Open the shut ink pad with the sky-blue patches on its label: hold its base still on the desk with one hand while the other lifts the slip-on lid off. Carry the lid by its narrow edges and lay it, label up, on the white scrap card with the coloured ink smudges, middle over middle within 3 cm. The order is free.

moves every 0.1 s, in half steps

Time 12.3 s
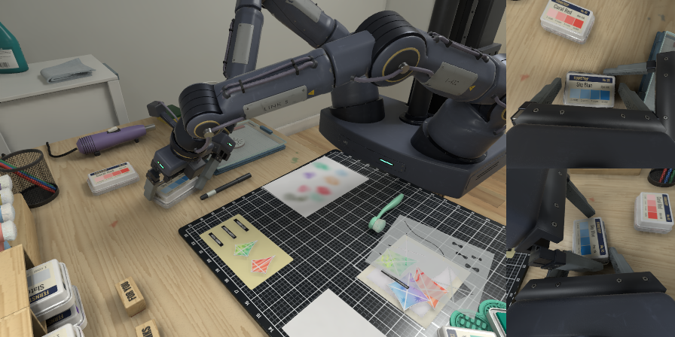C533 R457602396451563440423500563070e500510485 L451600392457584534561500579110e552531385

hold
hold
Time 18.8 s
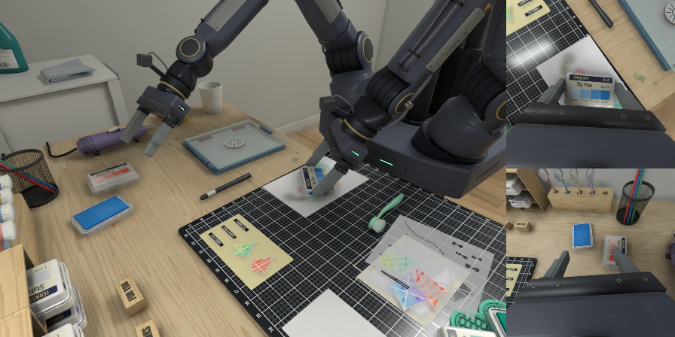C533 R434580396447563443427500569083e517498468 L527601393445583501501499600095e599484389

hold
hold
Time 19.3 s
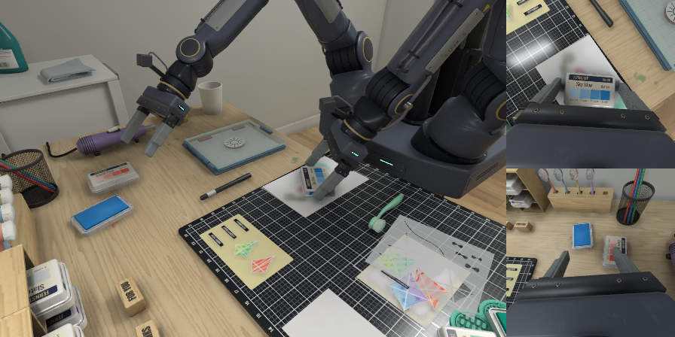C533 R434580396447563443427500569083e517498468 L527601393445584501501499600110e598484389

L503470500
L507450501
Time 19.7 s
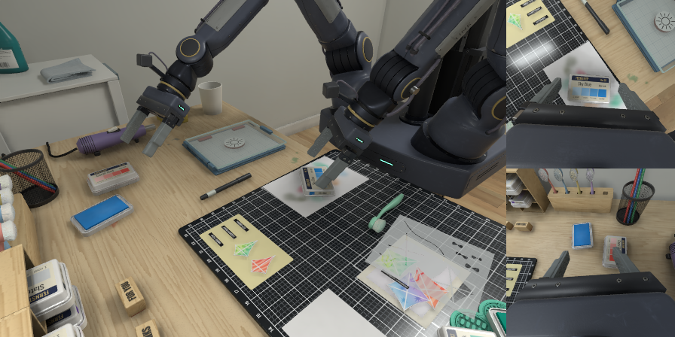C533 R434580396447563443427500569083e517498468 L529592393445583501501499600110e607479395

L533428500
L537438501499500499500
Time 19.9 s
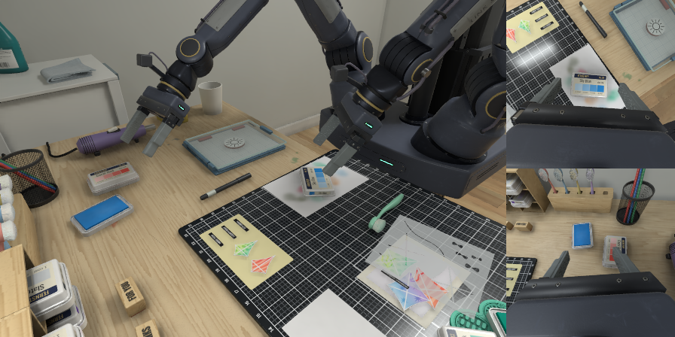C533 R434580396447563443427500569083e517498468 L532584393445583501501499600110e616477399

L537450501
L527466500
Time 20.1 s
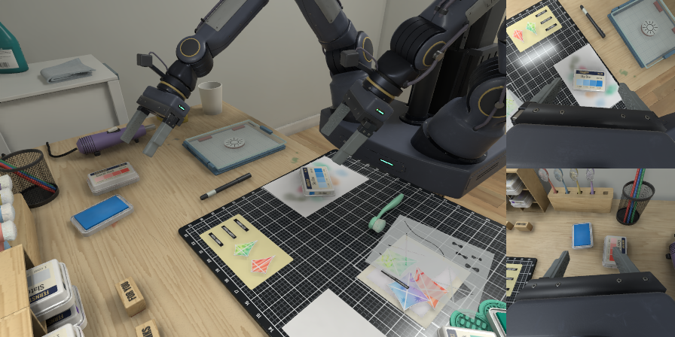C533 R434580396447563443427500569083e517498468 L536579393445584501501500600110e624476401

hold
hold
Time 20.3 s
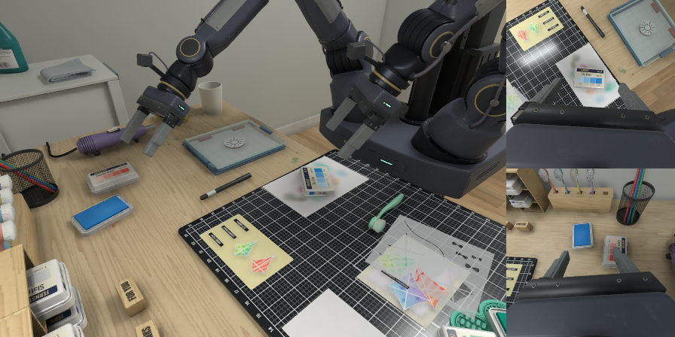C533 R434580396447563443427500569083e517498468 L537577393445584501501500600110e628476401

L501500501
hold
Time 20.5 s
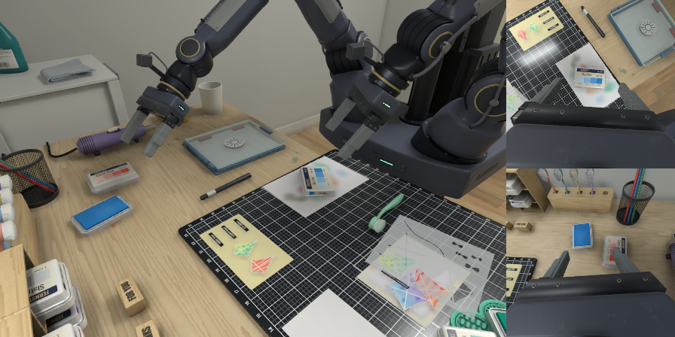C533 R434580396447563443427500569083e517498468 L537577393445584500501500600110e627476401

hold
hold
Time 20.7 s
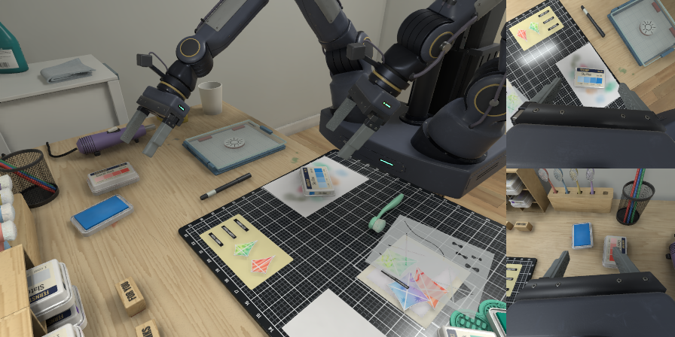C533 R434580396447563443427500569083e517498468 L537577393445584500501500600110e628476401

L501498501
hold
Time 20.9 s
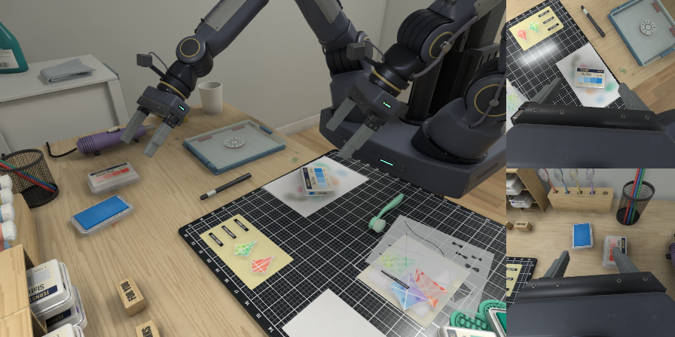C533 R434580396447563443427500569083e517498468 L537577393445584500501500600110e628476401

hold
hold
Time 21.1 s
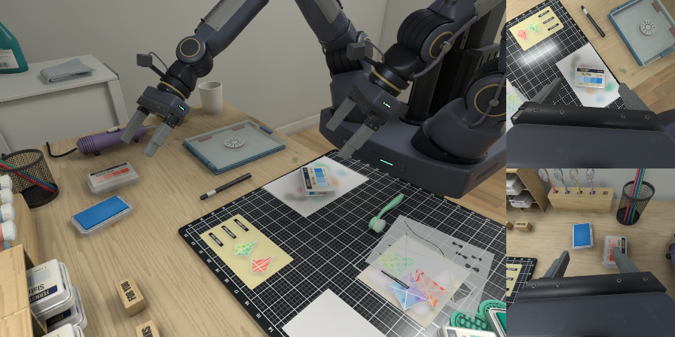C533 R434580396447563443427500569083e517498468 L537577393445584500501500600110e628476401

hold
hold
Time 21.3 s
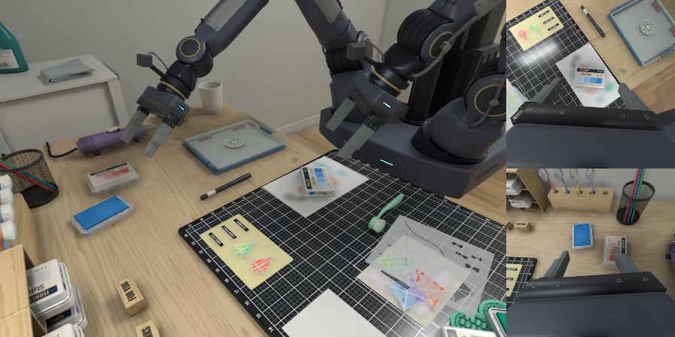C533 R434580396447563443427500569083e517498468 L537577393445584500501500600110e628476401

done
